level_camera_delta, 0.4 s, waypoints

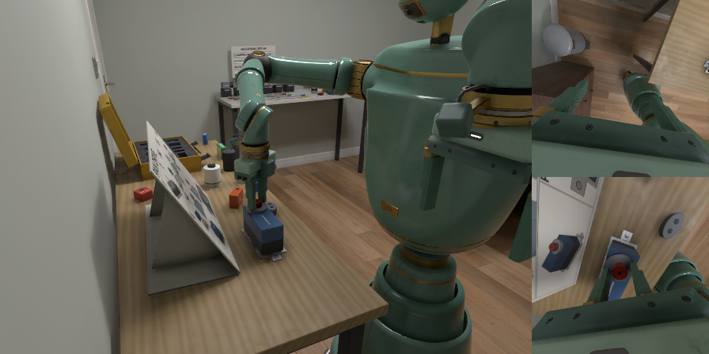R -28 377 756, 0 100 0, 56 0 83, 35. L 235 202 343, 0 100 0, -38 0 93, 110. Base. Camera 476, -1 38 92, 100 1 0

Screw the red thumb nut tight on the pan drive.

R500500500500500500465 L500500500 B500500500
